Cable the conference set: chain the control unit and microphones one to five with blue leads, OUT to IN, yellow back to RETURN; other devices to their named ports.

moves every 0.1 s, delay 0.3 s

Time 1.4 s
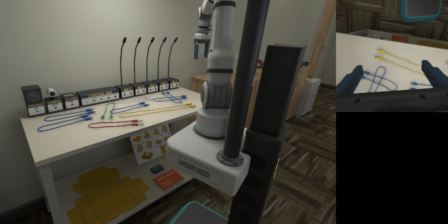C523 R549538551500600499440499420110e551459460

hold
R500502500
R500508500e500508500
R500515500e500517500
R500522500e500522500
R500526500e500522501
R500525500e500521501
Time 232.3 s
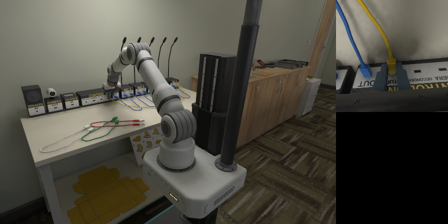C523 R402616582473591532423500436015e467527493

R495500506501500501500
R494501508502500501500
R493500508503500502500
R492500510
R491500511503500502500
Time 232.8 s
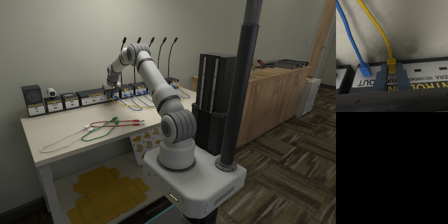C523 R401616583473591532423500436015e466529493

R493500508503500502500
hold
hold
R495500506503500502500
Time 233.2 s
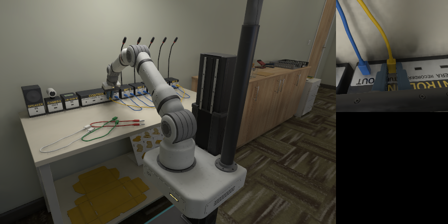C523 R400616584473591532423500436015e466530494

R497500503502500502500
R499500501501500501500
R500500499500500500500
R501500499
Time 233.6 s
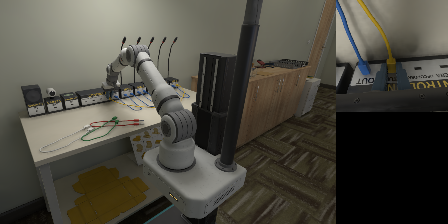C523 R400616584473591532423500436015e466529494

hold
hold
R501500499500500500513
hold
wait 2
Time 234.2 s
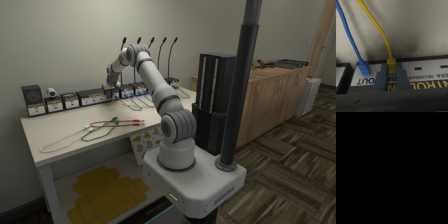C523 R400616584473590533423500436015e466529493

hold
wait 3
R503489494500501500504
R507480487500503500500
R512477473500508500500
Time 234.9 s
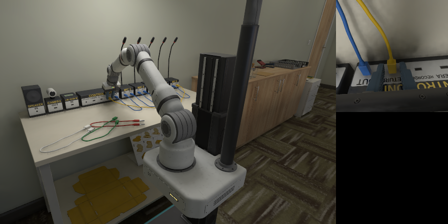C523 R401616584473591533423500436028e466529493

R516483461499514500500
R517490453500519500500
R517497451500522500500
R516501450499523499500
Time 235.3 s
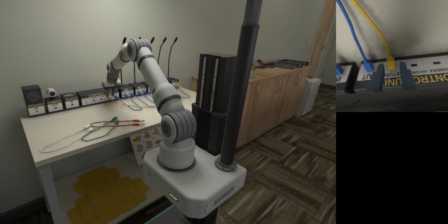C523 R405609576475590535418500443028e470516484

R517501450499524500500
R517501449499524500500
R517501449499524500500
R517501449499524500500
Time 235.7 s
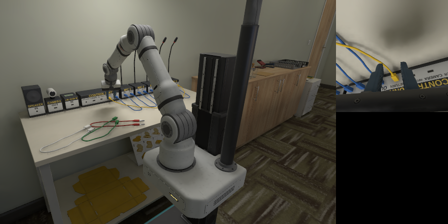C523 R413607552490590541403500476032e473505469

R517502449500524500500
R516503450499523500500
R515506454499521500500
R511511467499516500500
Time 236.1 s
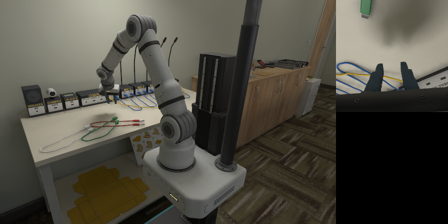C523 R422608530504590543401499511032e476498457

R505515481499509499500
R502511493499504499500
hold
R500500500
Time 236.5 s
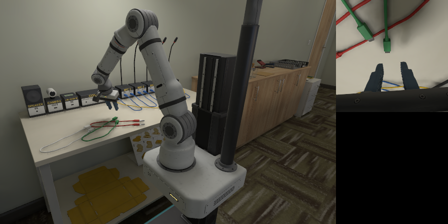C523 R427612516514591540406500533032e475496452

hold
hold
hold
R501508500500501501500
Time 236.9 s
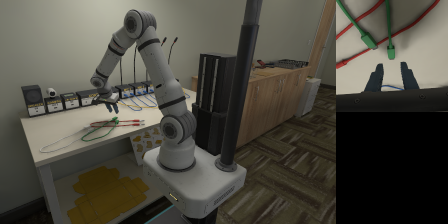C523 R427613515515591540406500534032e475497452

R502516500
R502519501500501500500
R501517500
R500515500
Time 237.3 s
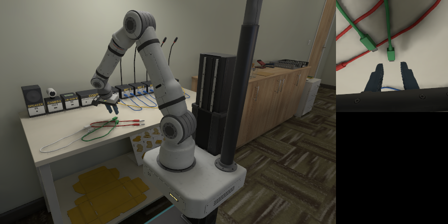C523 R427616515515591539406500535032e473498453

R500513500
R500508500
hold
hold
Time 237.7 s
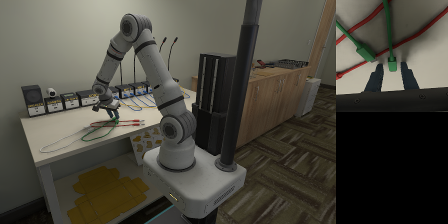C523 R427623515515591539407500536032e470500456

R500500500500500500468
hold
hold
hold
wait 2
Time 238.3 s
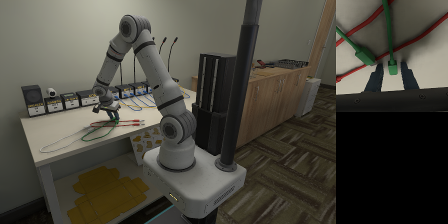C523 R428623515515591539407500536028e469500456

hold
hold
R500493500
R499481500
R494468499500497500500
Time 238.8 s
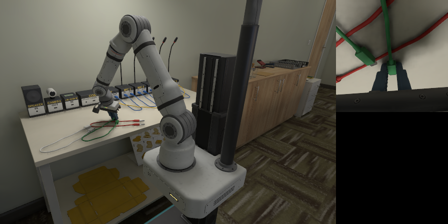C523 R427623515515591539407500536015e469500456

R485460498500493500500
R472462499500487500500
R458470501500480500500
R449482505500476500500
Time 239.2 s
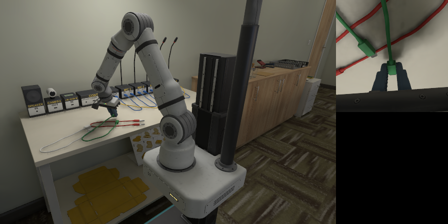C523 R426614515514591540406500533015e475496452

R447492510501475500500
R447500516501474500500
R447504520500474500500
R449507522500475501500
